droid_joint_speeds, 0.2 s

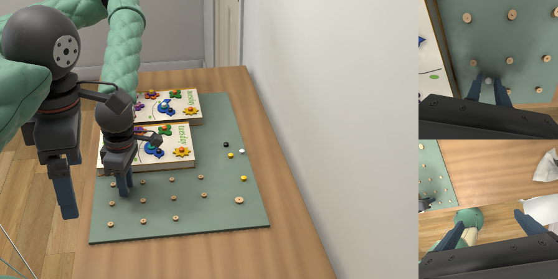R joints 148 79 -111 120 -61 115 -134, 494 -474 342, 0 0 -100, 0 -100 0, 110. L joints 105 19 -103 120 99 -76 78, 550 -107 23, 0 0 -100, -34 -94 0, 26. Torso joints 447. Camera 595 -1037 775, 14 82 -56, 98 -18 -1

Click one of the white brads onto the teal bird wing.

[0.00, 0.00, 0.00, 0.00, 0.00, 0.00, 0.00, 0.00, 0.00, 0.00, 0.00, -0.01, 0.01, -0.01, 0.00, 1.00, 0.000]
